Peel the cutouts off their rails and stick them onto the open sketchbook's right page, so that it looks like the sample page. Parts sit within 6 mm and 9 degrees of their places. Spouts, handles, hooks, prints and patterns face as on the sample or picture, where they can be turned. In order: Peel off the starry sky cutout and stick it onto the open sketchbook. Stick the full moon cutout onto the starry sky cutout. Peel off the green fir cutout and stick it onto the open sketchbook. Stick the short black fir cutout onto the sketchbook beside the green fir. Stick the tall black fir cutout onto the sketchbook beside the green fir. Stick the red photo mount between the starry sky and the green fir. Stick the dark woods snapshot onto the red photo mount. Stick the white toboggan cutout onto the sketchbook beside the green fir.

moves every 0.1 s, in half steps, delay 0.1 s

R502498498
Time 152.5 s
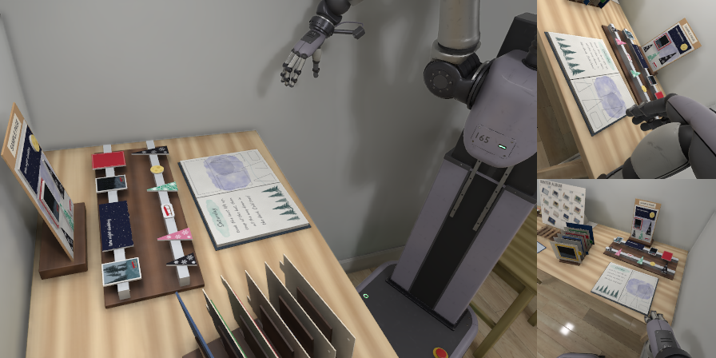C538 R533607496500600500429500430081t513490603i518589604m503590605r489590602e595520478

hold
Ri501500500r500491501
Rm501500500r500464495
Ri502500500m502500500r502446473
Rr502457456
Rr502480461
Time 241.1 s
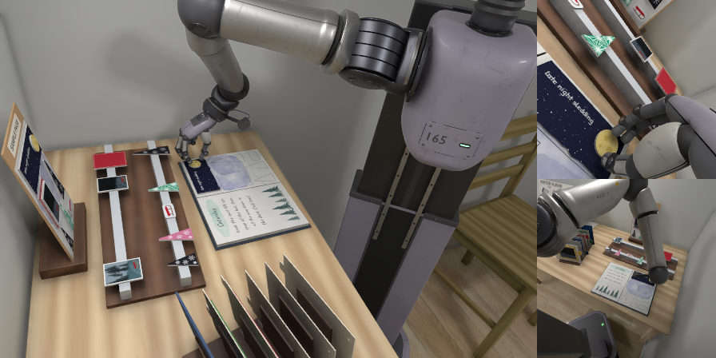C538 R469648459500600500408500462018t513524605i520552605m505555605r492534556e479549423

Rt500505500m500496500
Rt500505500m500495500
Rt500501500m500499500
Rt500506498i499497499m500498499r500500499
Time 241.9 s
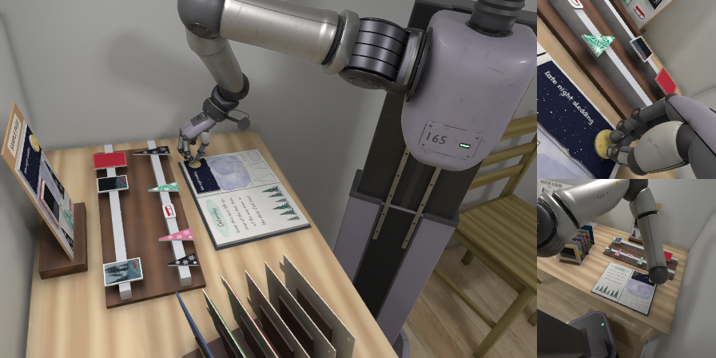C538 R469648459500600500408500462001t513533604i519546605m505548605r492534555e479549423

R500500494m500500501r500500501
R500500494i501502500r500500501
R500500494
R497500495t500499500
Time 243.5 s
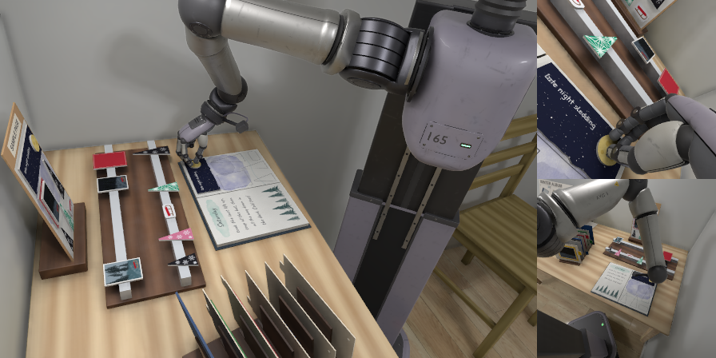C538 R468649457501600500408501462002t513532604i520547605m505547605r492534555e479549423

hold
R502490499
hold
hold
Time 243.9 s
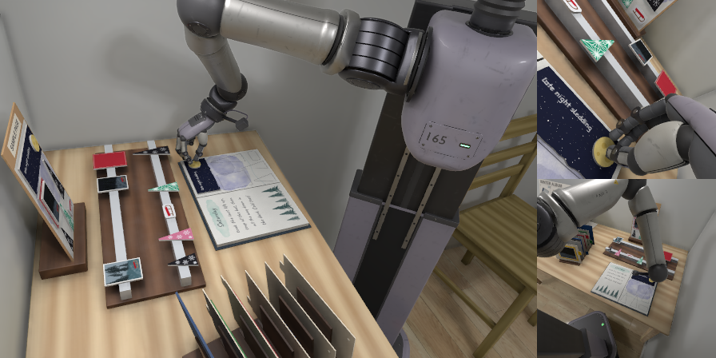C538 R468648457500600500408500462003t513531604i520547605m505547605r492534555e479548422

hold
R502494499502492501500t500491500i500509500m500509500
R502490499502482501500t500483500i500517500m500517500e502498509
R501486498500468500500t500476500i500524500m500524500e500500506
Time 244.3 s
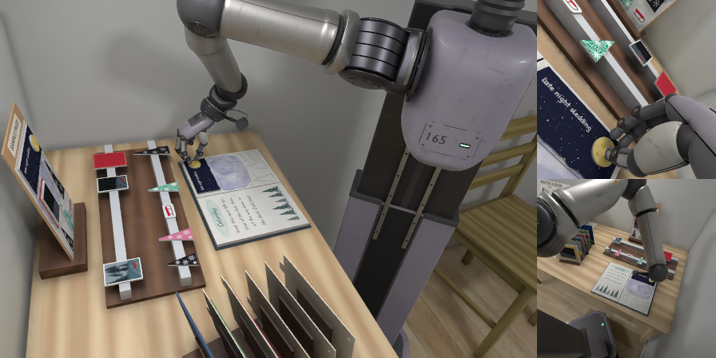C538 R468647457500600500408501460012t513527605i520551605m505551605r492534555e479548422

R501482496500458500500t500473500i500526500m500525500
R501478496500452500500t500479500i500521500m500521500
R500476494500448500500
R498476491500448500500
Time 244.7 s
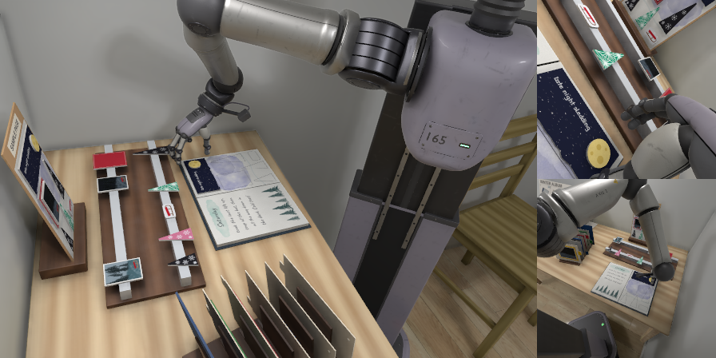C538 R468645457500600501419501442070t513498605i520581606m506580605r492534555e480548422

R497478489500446500500
R497480487500446500500
R498482485500446500500
R496484482500446500500
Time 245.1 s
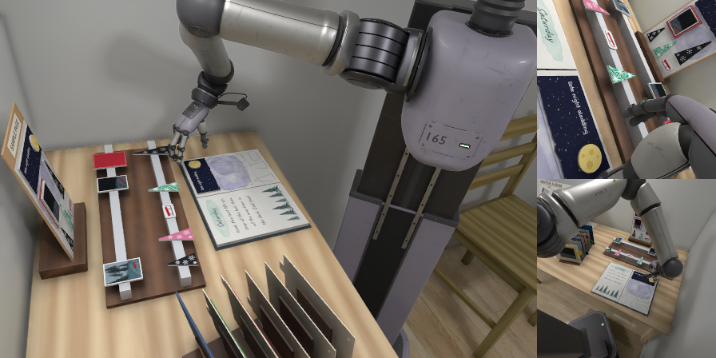C538 R468641456500600501439501421075t513496605i520584605m506583605r492534555e479549421

R495486480500448500500
R496488478500448500500
R494490478500448500500
R494492478500446500500
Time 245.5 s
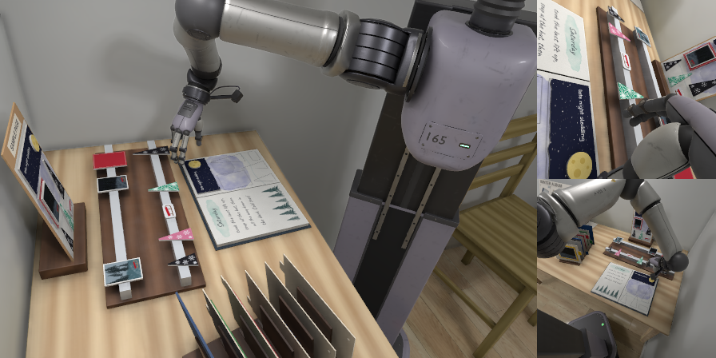C538 R467640453500600501463501407075t513496605i520584605m506583605r492534555e479549419

R493494479500446500500e501496496
R494496478500446500500e501496498
R494496478500446500500e500500492
R494496478500446500500e499504487
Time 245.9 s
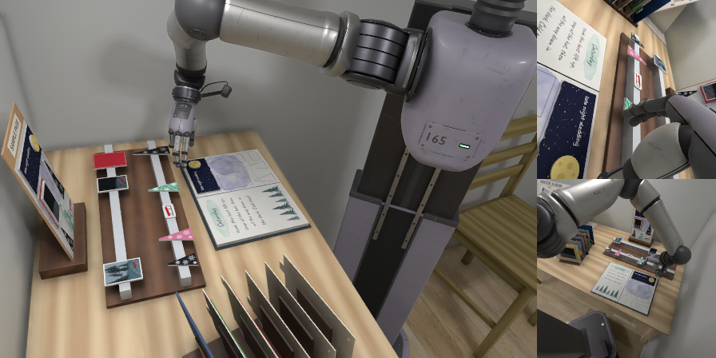C538 R465639450500600501491501400075t513496605i520584605m506583605r492534555e479549418

R494498478500448500500e499504487
R494498478500448500500
R494498478500448500500
R494498478500446500500
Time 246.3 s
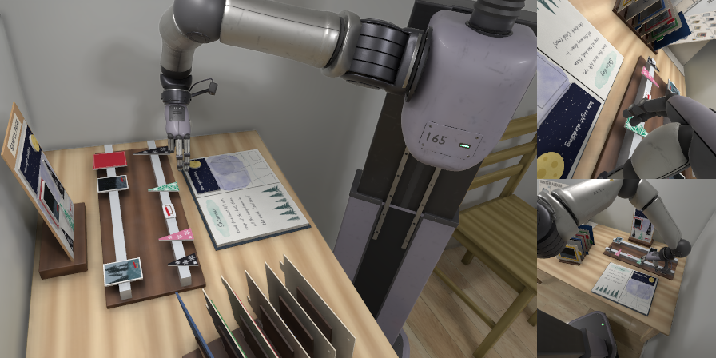C538 R464639446500600500519501402075t513496605i520584605m506583605r492534555e479549416

R494498476500446500500
R492498477500446500500
R494498478500448500500
R494498478500448500500
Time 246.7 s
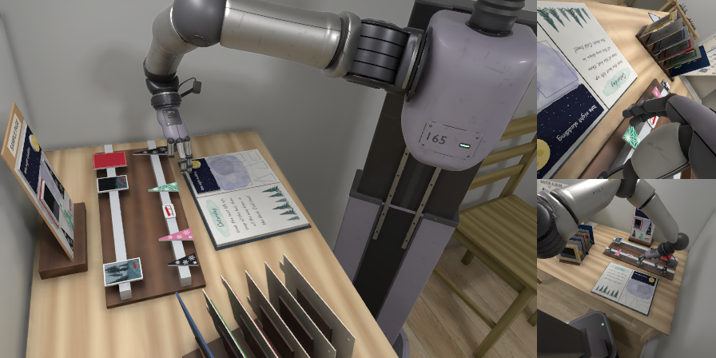C538 R463639443500600500546500411075t513496605i520584605m506583605r492534555e479549413

R494498478500446500500
R494500478500446500500
R494500478500446500500
R494500478500448500500e504500478
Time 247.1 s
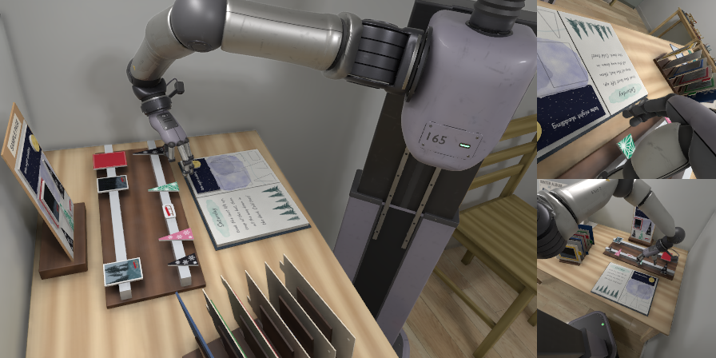C538 R462639440500600500570500428075t513496605i520584605m506583605r492534555e480550409

R494498478500448500500
R494498476500448500500
R494498478500446500500
R494498478500446500500
